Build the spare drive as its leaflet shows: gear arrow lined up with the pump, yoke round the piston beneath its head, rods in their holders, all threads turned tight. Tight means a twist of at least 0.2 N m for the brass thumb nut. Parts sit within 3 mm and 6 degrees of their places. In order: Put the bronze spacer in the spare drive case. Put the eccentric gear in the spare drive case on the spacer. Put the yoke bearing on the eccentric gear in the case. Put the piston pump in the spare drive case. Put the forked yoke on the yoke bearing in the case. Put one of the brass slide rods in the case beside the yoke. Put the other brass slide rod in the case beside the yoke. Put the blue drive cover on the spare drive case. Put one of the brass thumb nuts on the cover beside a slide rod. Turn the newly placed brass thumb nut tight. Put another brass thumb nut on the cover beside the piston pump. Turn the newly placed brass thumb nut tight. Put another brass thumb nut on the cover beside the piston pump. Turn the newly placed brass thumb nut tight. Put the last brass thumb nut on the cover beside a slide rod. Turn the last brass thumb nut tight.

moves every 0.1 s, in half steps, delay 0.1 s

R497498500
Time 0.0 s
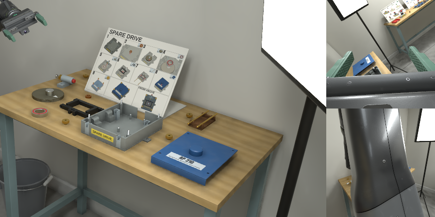C524 R392592604558507419424541449110e309526607

B497498496
B489493487
B477487475
B466482463
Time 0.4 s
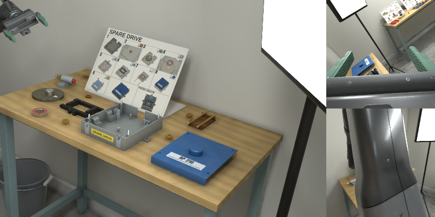C524 R396592596555507417422541452110e314526601

R502500491 B458477454
B451474446
B447472441
B445471439
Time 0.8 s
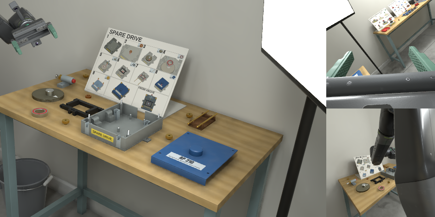C524 R412592558541507409416541465110e331526577

B445471440
B448473443
B455476449
B463479457
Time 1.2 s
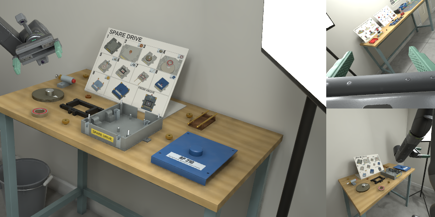C524 R422592514525507403411541480110e346526548

B472484468
B483490481
B493495491
B500490490
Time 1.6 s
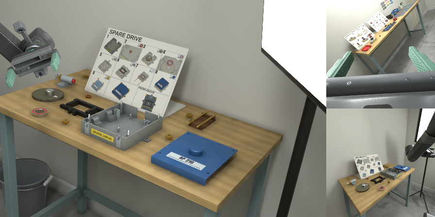C524 R424592497518507402410541486110e350526536

B502477478
B502461463
B502450453
B502446448
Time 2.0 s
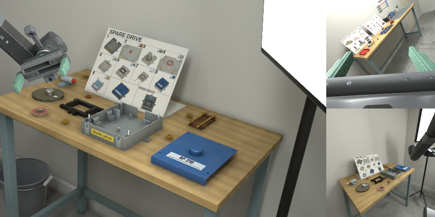C524 R436592482508507401409541495110e367526528

B502448449
B501454455
B501465466
B501480480
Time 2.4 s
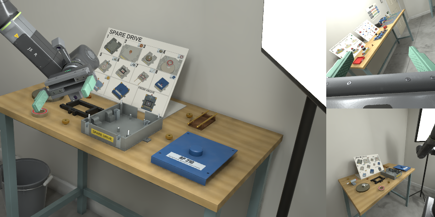C524 R451592459494507400409541508110e388526514

hold
hold
hold
hold
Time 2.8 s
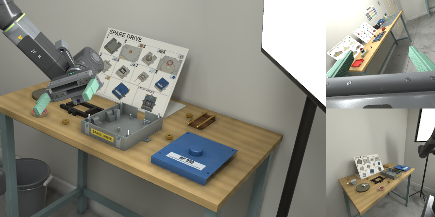C524 R451591458493507400409541509110e389526513

hold
hold
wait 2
R499498504
R501496508500498500500
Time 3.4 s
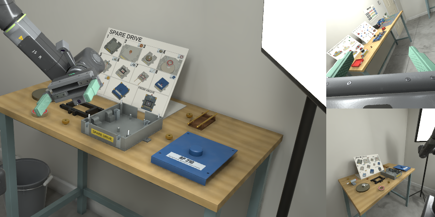C524 R452592458493507400409541509110e390526513

R506496515502496501500
R511492525503494503500
R515490536505492504500
R517488545505488504500
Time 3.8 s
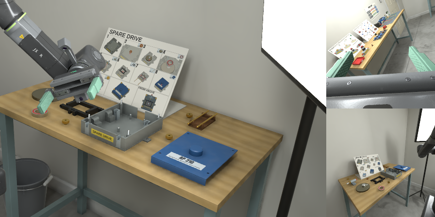C524 R454591462497509400408539506110e388525515

R518486554506486505500
R518482562508484506500
R521480572508482506500
R520480579509480508500
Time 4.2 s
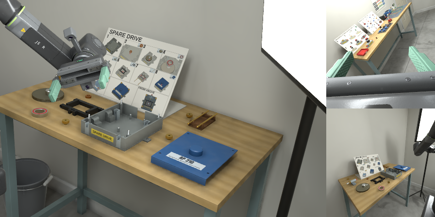C524 R458587474508514401406535498110e383524518

R518478588509476511500
R514476595509474511500
R511474603511472512500
R506474609511470515500
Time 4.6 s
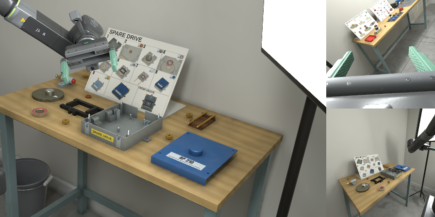C524 R462583494524522405406529483110e376523520

R498472615510466516500
R491470620510464516500
R484470622510462516500
R476470623509458518500
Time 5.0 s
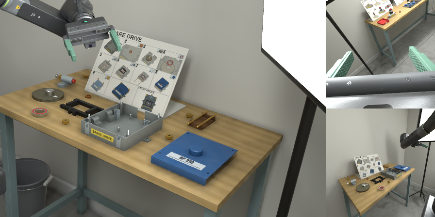C524 R462577520544533416410519460110e368522520

R464470624509456518500
R456468622507456519500
R447468620507454519500
R438468615506452518500
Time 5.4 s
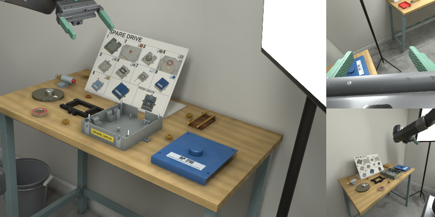C524 R453570548563544436426510434110e360521516

R430468609505450519500
R425468602503450518500
R419468594502450517500
R415468586502450517500
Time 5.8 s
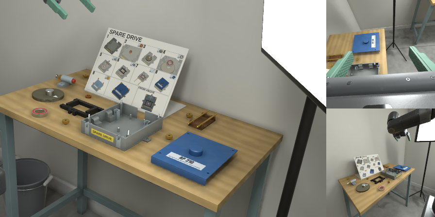C524 R437563571575555464454504411110e356520509

R415468577502450517500
R414470569501452514500
R414472559500454513500
R415472549498456512500
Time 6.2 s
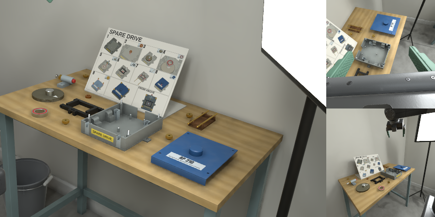C524 R418556587577563492489500401110e356521502

R419474541499458510500
R425476534499460510500
R433476527499464507500
R438480521499468507500
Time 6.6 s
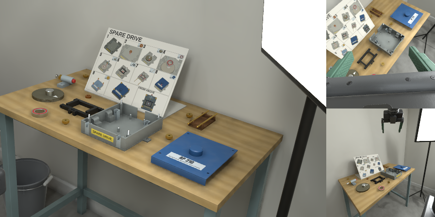C524 R400550596571569514521499402110e358521497

R445482516501472506500
R454486511499476504500
R464488509499482504500
R474490507500486503500
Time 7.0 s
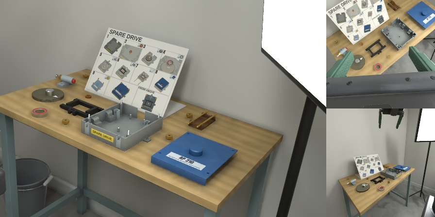C524 R389547599565571528540499408110e360522494

R482494503499490502500
R492496501499494502500
hold
hold
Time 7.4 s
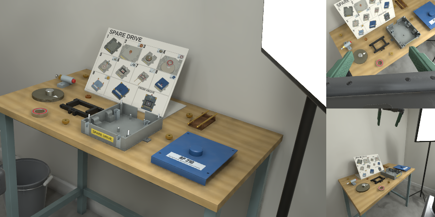C524 R385545600562572531546500411110e361522493

R509520511502500501460
R519542524502502501460
R529568540499502502460
R537586549497500503500
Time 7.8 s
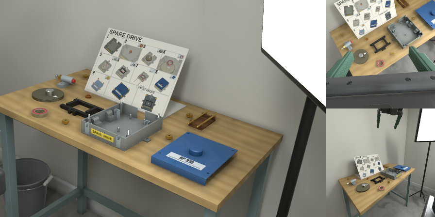C524 R388551603561572531545500411110e359521497

R542596556498498506500
R546600557499498504460
R546602557499500504476
R544602557499500504500
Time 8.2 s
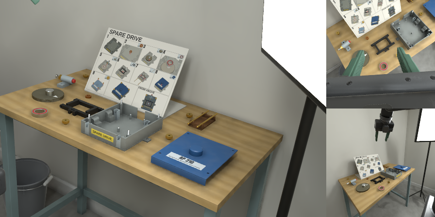C524 R397573616559575530545500411046e356520510

R544600557499500504500
R545600558499500504500
R545602558498500506500
R544602557498498506500
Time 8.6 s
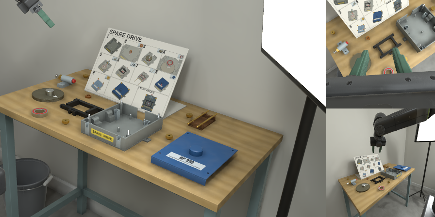C524 R407595628556578528545500411046e357522530

R545600556499498504500
R545600556499500504500
R544600557499500504500
R544600557499500504500
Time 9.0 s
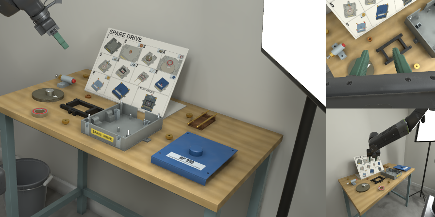C524 R417618641553581527545500411046e363529551

R544600557499500504500
R544600557499498504500
R545600556499498504500
R545598556499500504500
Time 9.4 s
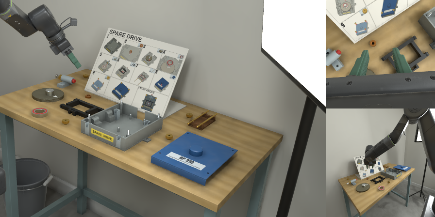C524 R427640654550583525545500411046e371541572

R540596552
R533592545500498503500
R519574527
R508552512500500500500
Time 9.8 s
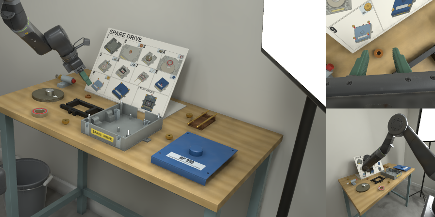C524 R435662664547585524546500411046e377555586

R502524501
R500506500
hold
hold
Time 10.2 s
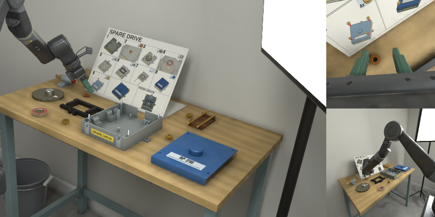C524 R435667665548585524545500411046e378557588

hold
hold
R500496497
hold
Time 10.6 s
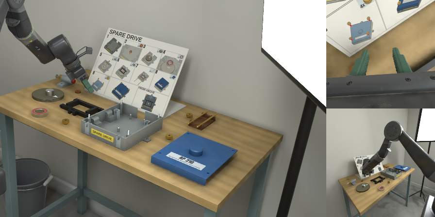C524 R435667665548585524545500411046e378557588

hold
hold
R493478489
R487452481499498502500
R480422471
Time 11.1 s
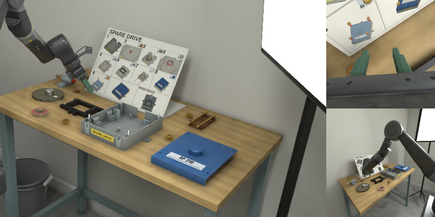C524 R434663664547585524546500411046e376554585

R474404463500500500500
R469392459
R471388457
R471386457
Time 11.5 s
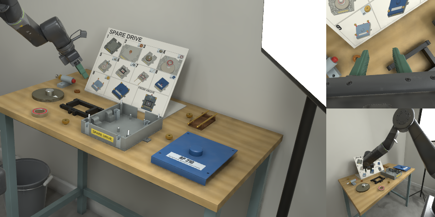C524 R429642656547585525546500411046e370540570

R471388457
R472390459
R472398461
R479420469
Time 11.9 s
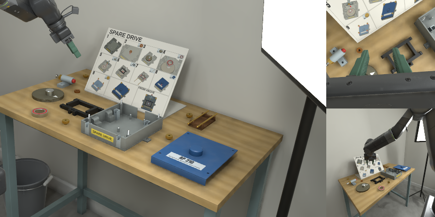C524 R422618647547585525546500411046e364530553

R487446478
R493474489
R498490496
hold
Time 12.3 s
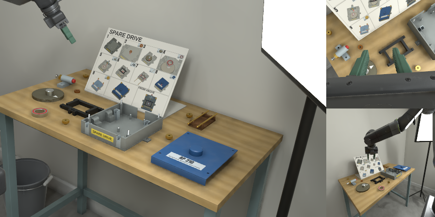C524 R420608644547585524546500411046e363528548

hold
R501522511500498500500
R501546527500494500500
R501574543500490500500
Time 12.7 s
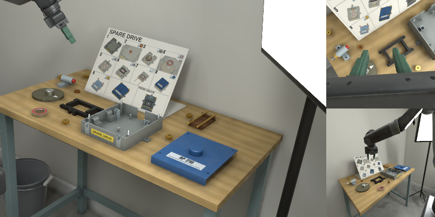C524 R420611646547585525547500412046e364529552

R502592554500488500500
R503604562500486500500
R503608565502484501500
R503610565502484501500
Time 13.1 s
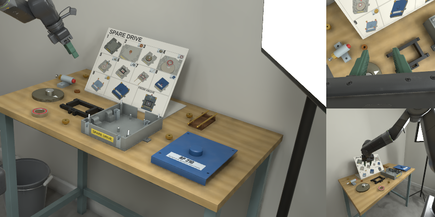C524 R420632659544585529555499417046e367539569

R504608564503484500500
R503604562501486498500
R501598555501486498500
R501578540503490500500
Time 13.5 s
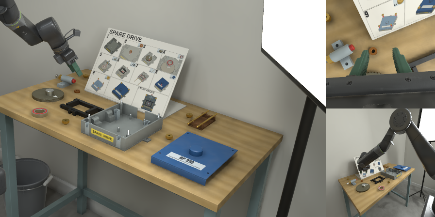C524 R421656673541585533564499423046e371554586

R502554520502494501500
R501526506
R500506500
hold
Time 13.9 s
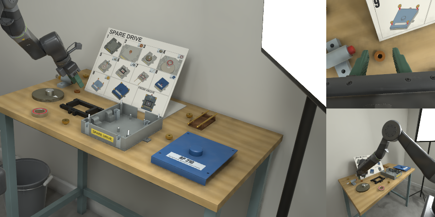C524 R421667677539585535567500426046e372559591

hold
R502512501
R502524501501500498460
R502518501501500498460
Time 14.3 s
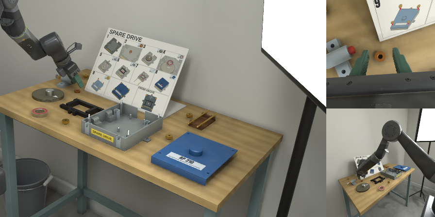C524 R421668678539585535567500426046e372560592

R500502500501498498460
hold
R500498497500500500460
hold
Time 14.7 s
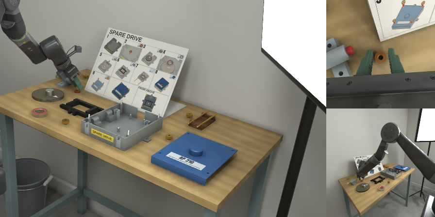C524 R421670678540584536568500426008e373561592

hold
hold
hold
hold
R493476489502500501540
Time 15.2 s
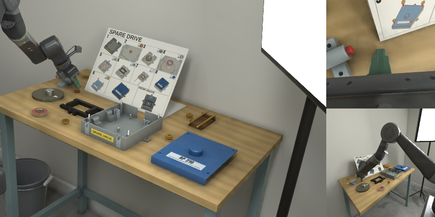C524 R421670678540585536567500426000e372561592

R485448480502500501540
R479416469500500500540
R474396463500500500540
R469384459500500500529
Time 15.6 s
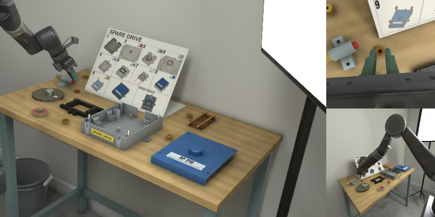C524 R417654672539584537567501426038e369549582

R469382456
R468380457
R468382457
R469384459
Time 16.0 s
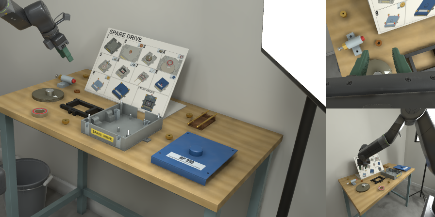C524 R410628663539584537568501426046e363535564

R472392461
R477414468
R484442479
R493470489
